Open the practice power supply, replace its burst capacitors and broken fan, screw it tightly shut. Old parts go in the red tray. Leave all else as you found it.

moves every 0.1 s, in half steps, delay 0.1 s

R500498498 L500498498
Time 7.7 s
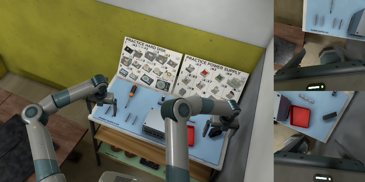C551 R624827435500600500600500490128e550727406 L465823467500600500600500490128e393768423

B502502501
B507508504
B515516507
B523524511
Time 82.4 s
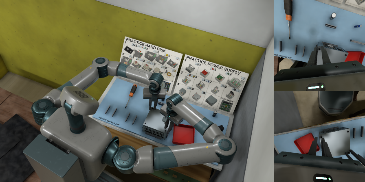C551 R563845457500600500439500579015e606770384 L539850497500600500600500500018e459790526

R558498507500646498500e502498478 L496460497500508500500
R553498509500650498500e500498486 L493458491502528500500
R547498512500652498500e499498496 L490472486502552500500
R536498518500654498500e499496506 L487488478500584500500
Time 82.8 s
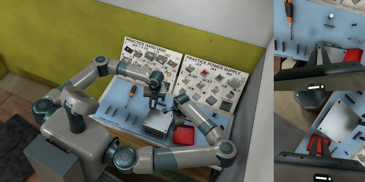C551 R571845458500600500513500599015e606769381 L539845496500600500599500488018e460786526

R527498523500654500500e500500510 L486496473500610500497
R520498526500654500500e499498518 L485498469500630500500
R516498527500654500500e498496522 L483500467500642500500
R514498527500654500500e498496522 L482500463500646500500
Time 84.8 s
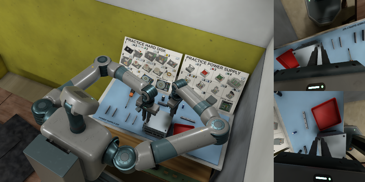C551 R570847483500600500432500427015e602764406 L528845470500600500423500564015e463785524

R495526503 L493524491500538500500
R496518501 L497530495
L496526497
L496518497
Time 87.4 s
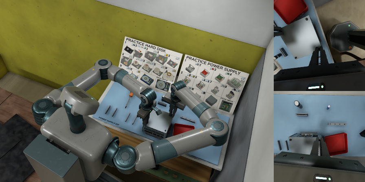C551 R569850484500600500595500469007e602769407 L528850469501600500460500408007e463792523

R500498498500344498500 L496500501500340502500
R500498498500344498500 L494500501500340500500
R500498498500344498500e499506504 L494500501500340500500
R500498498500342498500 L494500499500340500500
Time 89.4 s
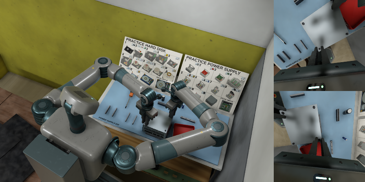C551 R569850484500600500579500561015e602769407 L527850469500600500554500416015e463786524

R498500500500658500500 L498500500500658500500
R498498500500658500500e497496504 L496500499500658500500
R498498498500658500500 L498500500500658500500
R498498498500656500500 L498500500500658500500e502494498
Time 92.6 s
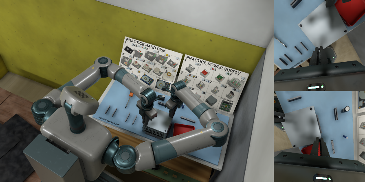C551 R569850484499600500554501584008e603771407 L528850469500600500578500438008e463786523

R502498498500344498500 L496500501500342500500
R504498499500360498500e499504504 L496500501500358500500
R504498499502384498500 L496500501500382500500
R504500501502420498500 L496500501500418500500
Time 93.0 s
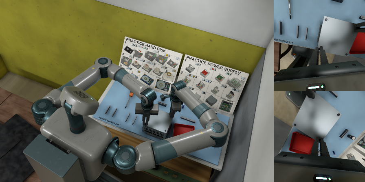C551 R569850484499600499477500597008e603771407 L528850469500600500599500513008e463788523

L496500501500452500500
hold
hold
hold
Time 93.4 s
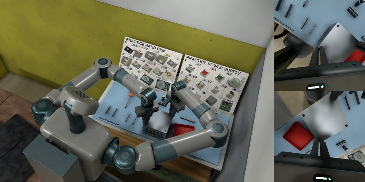C551 R569850484499600500452500588008e603771406 L528850469501600500592499539008e463788523

R504500501501500496500
hold
hold
R498498500500500500500 L498498500500500500500
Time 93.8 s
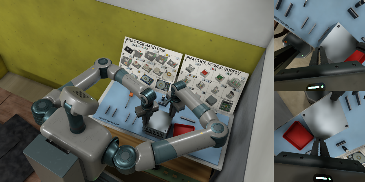C551 R569850484499600500451500587008e603771407 L528850469501600500592499540008e463788523

hold
hold
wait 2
R500498500500526498510 L496500499500522500510
R502500500501552496507 L496500501500548500507
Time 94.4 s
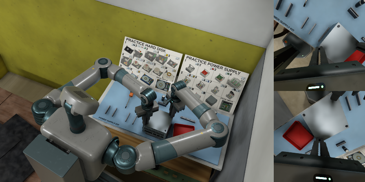C551 R569850484499600500453500588018e603771407 L528850469500600500592500538008e463788523

R502500500500592498500 L496500501500588500500
R500498500500622498500e500498502 L496498499500620500500
R498498500500642500500 L498498500500642500500
R498498500500652500500e497490506 L498498500500652500500
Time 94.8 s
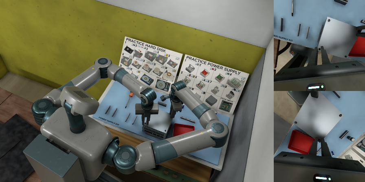C551 R569850484500600500507500600015e603771406 L527850469500600500599500485015e463788524

R498498500500656500500 L498498500500656500500
R498498500500658500500 L498498500500658500500
R498498500500658500500e497494506 L498498500500658500500
R498498500500658500500 L498500500500658500500e502490498
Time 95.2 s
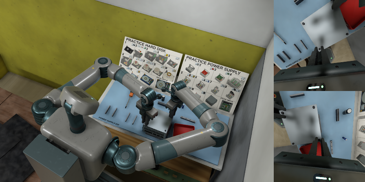C551 R569850484500600500579500561014e603770406 L528850469500600500554500416015e463787523

R496498499500658500500 L498500498500658500500
R496498499500658500500 L496500499500658498500
R496498497500656500500 L496500499500658498500
R498498498500656500500 L498500500500658500500
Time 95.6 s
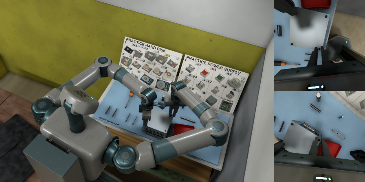C551 R569850484500600500598500481015e602769407 L527850469500600500473500404015e463786524

R498498498500658500500e497496504 L498500498500658500500
R498498500500658500500 L500500498500658500500
R498498500500658500500 L498500498500658500500
R498498500500658500500e497494506 L498500498500658500500e500494500
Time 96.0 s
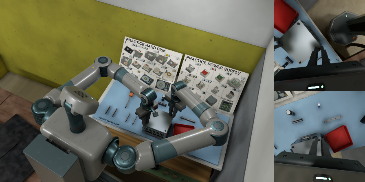C551 R569850484500600500551500414015e602768407 L528850469500600500410500457015e463785523

R498498500500658500500 L496500497500658500500
R498498500500658500500 L496500497500658500500
R496498499500652500500e497490506 L496500497498652500500
R496498499500630500500 L496500497498632500500
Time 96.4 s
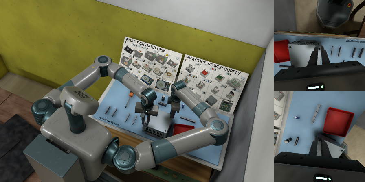C551 R569850484500600500469500405015e602767407 L528850469500600500408500539015e463784524

R498498500500598500500 L496500499500598500500
R498498500500540500500 L496500499500540500500
R498498500500480500485 L498500500500480500485
R498500500500420500500 L498500500500420500500
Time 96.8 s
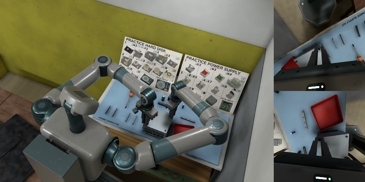C551 R569850484500600500439500421013e602766407 L528850469500600500427500568008e463784524

R498498500500380500500e499504504 L498500500500380500500
R498498500502358498500 L498500500500356500500e500502500
R498498500502348500500 L498500502500346500500
R498498500500344500500 L496500501500342500500
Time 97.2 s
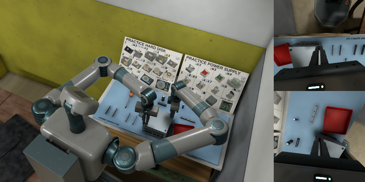C551 R569850484500600500502500400008e602767407 L528850469500600500400500507008e463785524

R498498500500342500500 L496500501500340500500
R498498500500342500500e502510500 L496500501500340500500
R498498498500342498500 L496500501500340500500
R498498498500342498500 L496500501500340502500
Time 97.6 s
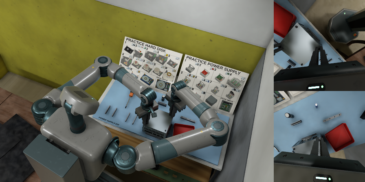C551 R569850484499600500577501436008e602768407 L528850469501600500428500430008e463785524

R498498498500342498500e500506502 L496500501500340502500e503504496
R498498498500344498500 L496500501500340502500
R500498498500344498500 L496500499500340502500
R500498498500344498500e499508504 L496500499500340502500
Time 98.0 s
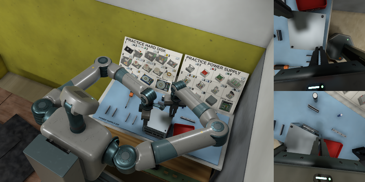C551 R569850484500600500599500515008e602770407 L528850469501600500505500400008e463786524

R500498498500342498500 L496500499500340502500
R500498498500342498500e500502502 L494500499500340500500
R500498498500342498500 L496500499500340500500
R502500498500342498500 L496500499500340500500e498506502
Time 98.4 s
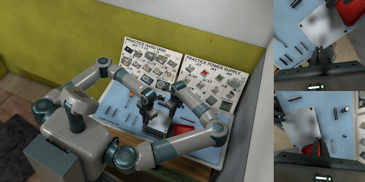C551 R569850484499600500554500584008e603770407 L528850469501600500578500438008e463787523

R502498498500342498500 L496500499500340500500
R502498498500350498500e499506504 L496500499500348500500
R502498498500372498500 L496500499500368500500
R502500500500408498500 L496500497500406500500
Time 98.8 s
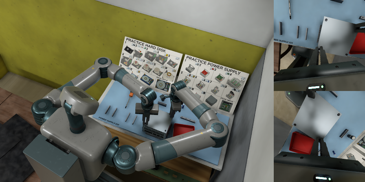C551 R569850484499600500477500597008e603771407 L528850469500600500599500514008e463788523

R502500500500466498500 L496500497500464500500
R502500500500526498510 L496500497500524500510
R502500500500584498507e500498502 L496500497498582500507
R500498500500624498500 L496500499500622500500
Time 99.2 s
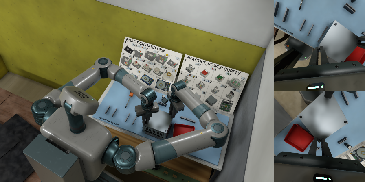C551 R569850484500600500474500597014e603772406 L528850469500600500599500517014e463788523

R498498498500646498500e497490506 L498498502500644500500
R496498499500654500500 L498498502500654500500
R496498499500656500500 L498498500500656500500
R496498499500656500500e497494506 L498498500500658500500
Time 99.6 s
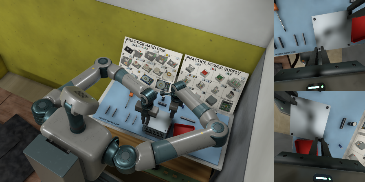C551 R569850484500600500551500586015e603770406 L528850469500600500581500442015e463787524

R498498500500656500500 L498498500500658500500e502492498
R498498500500658500500 L498498500500658500500
R498498500500658500500 L498500498500656500500
R498498500500658500500 L498500498500656500500
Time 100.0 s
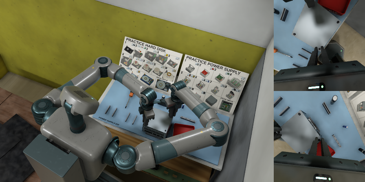C551 R569850484500600500598500519015e602769407 L528850469500600500510500401015e463786523

R498498500500658500500e497496506 L498500500500658500500
R498498500500658500500 L498500500500658500500
R498498500500658500500 L498500500500658500500e500496500
R498498498500658500500 L498500498500658500500
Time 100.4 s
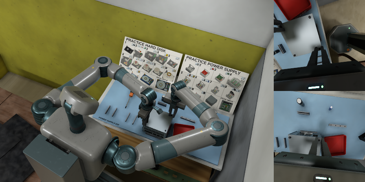C551 R569850484500600500579500439015e602768407 L527850469500600500433500426015e463786523

R498498498500656500500 L498500498500658500500
R496500497500656500500 L496500497500658500500
R496498499500656500500e497496504 L496500497500658500500
R496498499500658500500 L496500497498658500500e500496500
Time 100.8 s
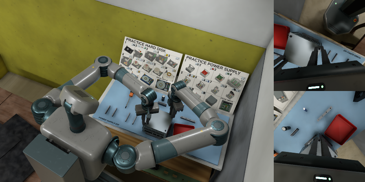C551 R569850484500600500507500400015e602768407 L528850469500600501400500502015e463785523

R498498500500650500500 L496500497498648500500
R498498498500628500500 L496500497500628500500
R498500498500596500500 L496500497500596500500
R496498497500558500500 L496500497500558500500
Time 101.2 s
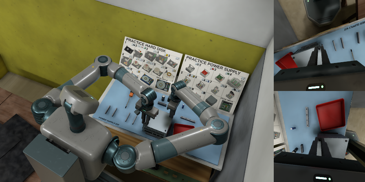C551 R569850484500600500439500421015e602766407 L528850469500600500426500567015e463784524

hold
hold
R498498500
hold
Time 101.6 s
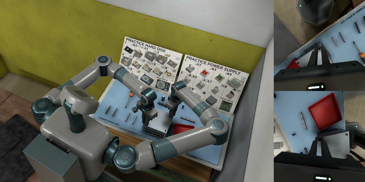C551 R569850484500600500430500429015e602766407 L528850469500600500435500576015e463784524

L496500499500500500500
hold
R498498500500492498485 L496500499500492500485
R498498500500470498500 L496500499500470500500
R498498500500438498500 L498500502500438500500
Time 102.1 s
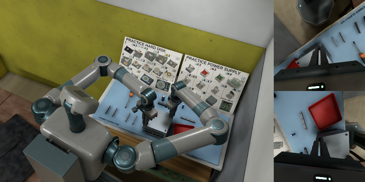C551 R569850484500600500433500426008e602766407 L528850469500600500433500574008e463784524

R498498500500400500500 L498500502500400500500
R498498500500372500500e499506504 L498500502500370500500
R498498500500354500500 L496500501500352500500
R498498500500348500500 L496500501500344500500
